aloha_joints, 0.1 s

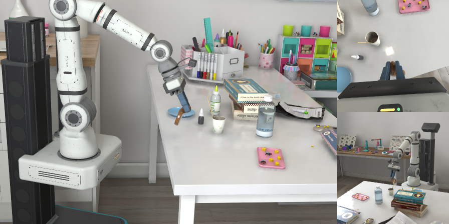R joints -7 -11 129 0 35 0, 463 53 115, 44 6 -89, 13 -99 0, 13. Torso joints 225. Base. Camera 827 -1571 662, -24 91 -32, 96 27 4
[-0.131, -0.188, 2.249, 0.001, 0.615, -0.001, 0.12, 0.225, 0.000, 0.000, 0.000]

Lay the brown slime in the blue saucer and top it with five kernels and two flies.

[-0.249, -0.216, 2.272, 0.026, 0.629, -0.048, 0.12, 0.225, 0.000, 0.000, 0.000]
